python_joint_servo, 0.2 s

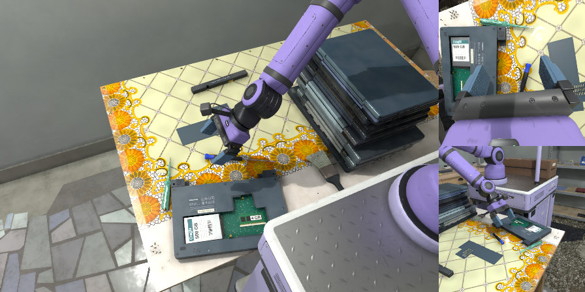R joints 13 69 53 129 30 -20 73, 621 291 128, 5 63 -77, 100 -8 -1, 94. Camera 214 471 798, 50 -24 -83, -39 -92 4
arm.servo_j([0.231, 1.200, 0.929, 2.249, 0.516, -0.342, 1.276])
arm.gripper.move(0.094)

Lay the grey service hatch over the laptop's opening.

arm.servo_j([0.245, 1.120, 0.849, 2.169, 0.542, -0.161, 1.225])
